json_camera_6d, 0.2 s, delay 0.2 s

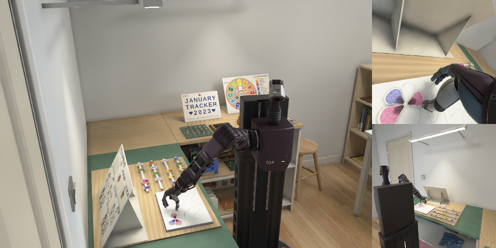R -67 382 1581, 3 95 32, -82 -16 55, 46, tips 12 10 104, 20 69 105, 5 69 105, -8 34 55, -18 33 50. Base. Camera 1819, -3 -92 -39
{"arm": {"position": [-0.067, 0.382, 1.581], "rotation": [-0.571, 0.280, -0.772, -0.820, -0.164, 0.548], "gripper": 0.046, "thumb": [0.012, 0.010, 0.104], "index": [0.020, 0.069, 0.105], "middle": [0.005, 0.069, 0.105], "ring": [-0.008, 0.034, 0.055], "little": [-0.018, 0.033, 0.050]}, "base": [0.000, 0.000, 0.000]}

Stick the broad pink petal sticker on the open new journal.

{"arm": {"position": [-0.082, 0.354, 1.617], "rotation": [-0.484, 0.298, -0.823, -0.875, -0.136, 0.465], "gripper": 0.045, "thumb": [0.013, 0.010, 0.104], "index": [0.020, 0.068, 0.105], "middle": [0.005, 0.068, 0.105], "ring": [-0.008, 0.034, 0.055], "little": [-0.018, 0.033, 0.050]}, "base": [0.000, 0.000, 0.000]}
